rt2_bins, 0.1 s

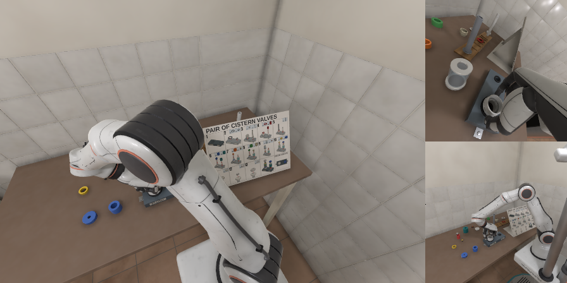R 472 211 64, 0 0 -100, -8 -100 0, 40, tips 22 24 176, 21 108 178, 9 63 95, -14 58 85, -31 57 77. Base. Camera 16 126 737, 64 -28 -71, -40 -92 0

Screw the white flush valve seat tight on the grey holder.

0 128 128 128 128 128 167 178 128 128 128 128 128 128 128 128 131 128 128 129 129 127 130 128 128 128
